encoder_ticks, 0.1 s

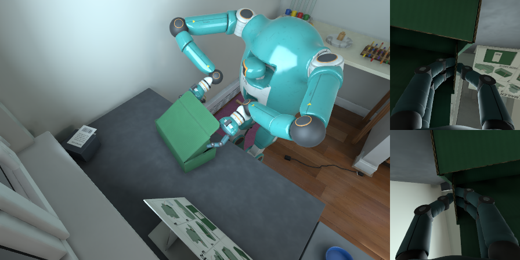R joints 93 49 -110 132 5 -94 41, 487 -128 116, 90 -2 -43, 7 99 11, 0, tips 0 -8 145, 12 6 146, -12 7 146. L joints 90 52 -105 133 5 -92 37, 489 136 118, 90 2 -44, -7 99 -11, 0, tips 0 9 146, 12 -6 145, -12 -7 147. Torso joints 469. Base. Camera 816 551 838, -34 -54 -77, -85 53 1
3109,2604,800,3549,2101,978,2517,0,0,-8,145,12,6,146,-12,7,146,3072,2640,851,3558,2099,997,2472,0,0,9,146,12,-6,145,-12,-7,147,469,0,0,2048

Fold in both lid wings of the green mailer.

3067,2562,761,3520,1996,913,2539,0,0,5,139,12,0,144,-12,-3,142,3024,2596,799,3528,1958,931,2501,0,0,-5,139,12,1,142,-12,3,142,469,0,0,2048
